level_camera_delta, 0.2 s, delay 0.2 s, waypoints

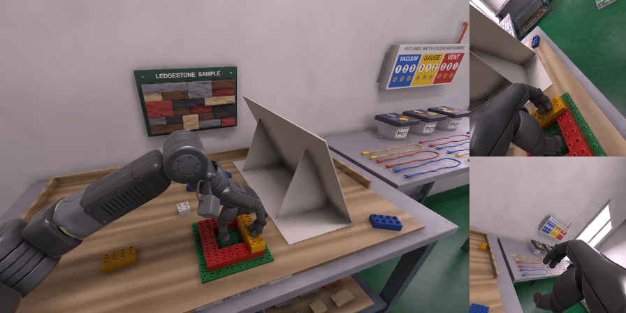R 381 70 263, 20 85 48, 33 -52 79, 51, tips 15 14 124, 24 79 125, 7 80 125, -10 40 66, -21 39 60. L 10 358 314, -5 100 0, -95 -5 -31, 47, tips 15 -14 124, 23 -75 125, 6 -76 123, -10 -40 65, -21 -40 59. Base. Camera 430, 0 47 88, 100 1 0

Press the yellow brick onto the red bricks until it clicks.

R500501503500499499501t500500500i499500500m500501500r500500499l501500500 L494486503497500504508t500500500i501491501m500493503l500501501 B500500500
